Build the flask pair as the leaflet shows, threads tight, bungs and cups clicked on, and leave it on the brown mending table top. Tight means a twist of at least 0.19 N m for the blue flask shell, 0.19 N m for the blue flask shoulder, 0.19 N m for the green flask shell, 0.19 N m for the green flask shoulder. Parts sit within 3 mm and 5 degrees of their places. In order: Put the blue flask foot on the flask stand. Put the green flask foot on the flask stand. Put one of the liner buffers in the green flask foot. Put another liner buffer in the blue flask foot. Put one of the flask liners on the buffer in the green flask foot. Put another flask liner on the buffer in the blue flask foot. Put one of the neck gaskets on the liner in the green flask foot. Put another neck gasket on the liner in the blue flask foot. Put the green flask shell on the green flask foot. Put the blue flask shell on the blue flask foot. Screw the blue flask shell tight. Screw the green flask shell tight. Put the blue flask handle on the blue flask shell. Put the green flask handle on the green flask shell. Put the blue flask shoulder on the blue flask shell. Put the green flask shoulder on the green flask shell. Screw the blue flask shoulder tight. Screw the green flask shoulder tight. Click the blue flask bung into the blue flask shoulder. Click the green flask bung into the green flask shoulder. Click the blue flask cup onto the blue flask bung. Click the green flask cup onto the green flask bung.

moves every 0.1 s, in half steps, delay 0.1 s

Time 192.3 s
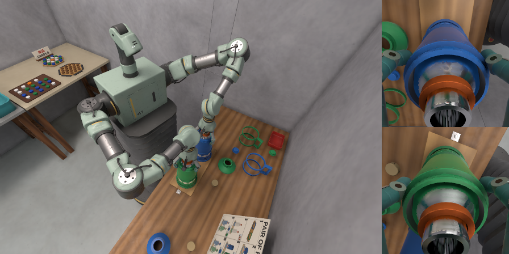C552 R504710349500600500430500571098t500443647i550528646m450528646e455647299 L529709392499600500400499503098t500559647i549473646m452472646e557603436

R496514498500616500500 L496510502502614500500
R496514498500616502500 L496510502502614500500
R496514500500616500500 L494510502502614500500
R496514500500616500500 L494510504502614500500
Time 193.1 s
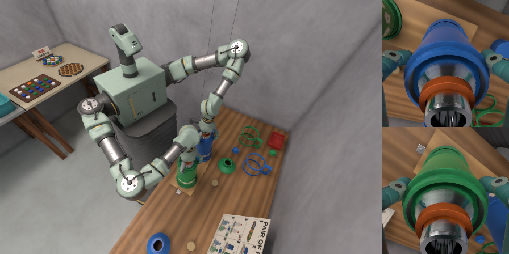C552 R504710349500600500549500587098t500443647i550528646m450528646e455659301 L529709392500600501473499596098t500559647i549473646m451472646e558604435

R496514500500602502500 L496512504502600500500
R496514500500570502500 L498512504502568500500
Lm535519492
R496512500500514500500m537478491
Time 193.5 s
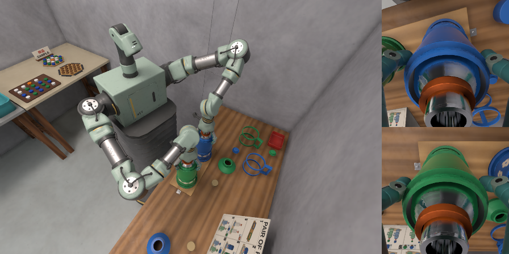C552 R504710349500600500588500547098t500443647i550527646m451528646e455664302 L529710392501600501529499596098t500559647i549473646m451472646e558604435

Ri461481492 Lt500476498i465519493m534520493
hold
L500498500t500479499i470516495m530517495
Rt500525498i461482492m536478492 L498498502500500500500t500491501i487507500m513507500
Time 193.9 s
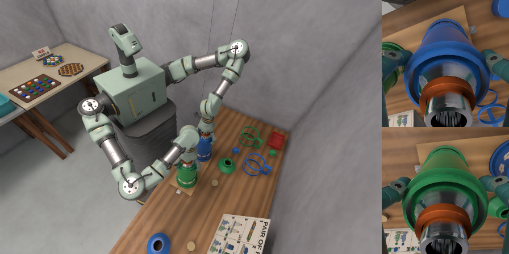C552 R504710349500600500590500543098t500443647i551527646m451528646e455665302 L529710392501600501533499594098t500559647i549473646m451472646e558604435

L498496504500498500500t500501500i501500500m500499500e506510506
L498498504500472500500t500502500i501499500m499499500e510516510
L498498504500434500500t500503500i502499500m498499500
L498498502500404500500t500503500i503498500m497499500
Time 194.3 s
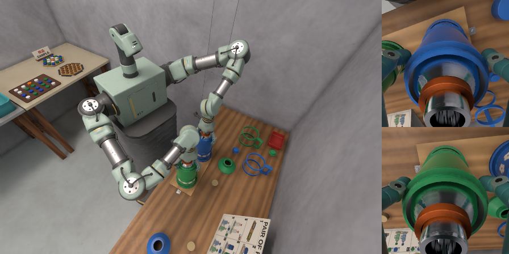C552 R504710349500600500590500543098t500442647i550527646m451528646e455665302 L529709393500600501527499596103t500562647i551472646m449470646e558605436

L498498502500388500500t500508500i509495500m491496500e513524513
L498498500500384500500t500505500i507495500m491496500
L498498500500384500500m495497500
L498498500500384500500m499499500e513528515
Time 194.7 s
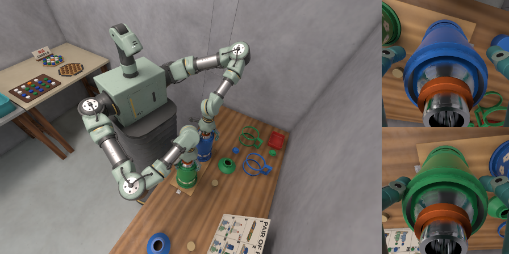C552 R504710349500600500590500543098t500442647i550527646m451528646e455665302 L529709393500600501466499594119t500568647i558467646m441466646e560608438

L498498500500384500500m501500500
Ri461483492m535478492 L498498500500384500500
L498498500500386500500e511526515
L498498500500412500500
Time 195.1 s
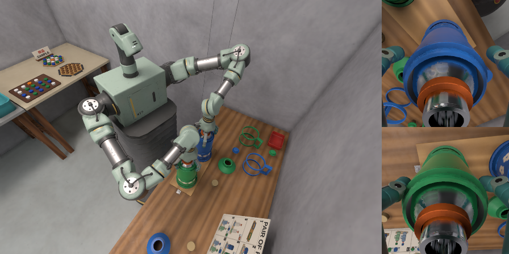C552 R504710349500600500590500543098t500442647i550527646m451527646e455665302 L529709393499600501416498554119t500568647i558466646m441466646e562612441

L496498500500448500500
hold
hold
hold
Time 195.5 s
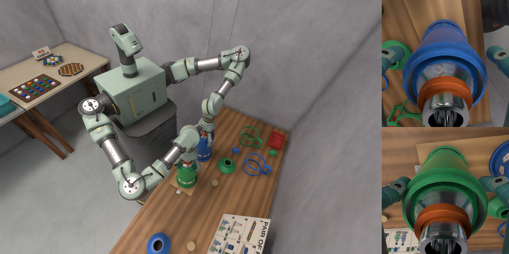C552 R504710349500600500590500543098t500442647i550527646m451527646e455665302 L529709393498600501403498526119t500568647i558466646m441466646e563614442

hold
Lt500493500i493504500m506504500
Lt500488500i489506500m511506500
Li489506500m511506500
Lt500493499i495503500m505503500
Lt500503500i495503500m505503500
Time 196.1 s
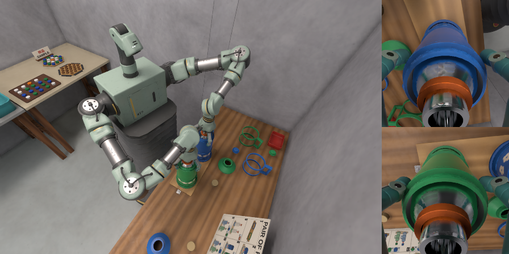C552 R504710349500600500590500543098t500442647i550527646m451527646e455665302 L529709393498600500404498526102t500558647i551470646m448470646e563614442

L498502500t500491501i478513499m522512499
L498508500t500477499i463521493m537521493
L498514500t500469496i456524488m544524488
L496516500
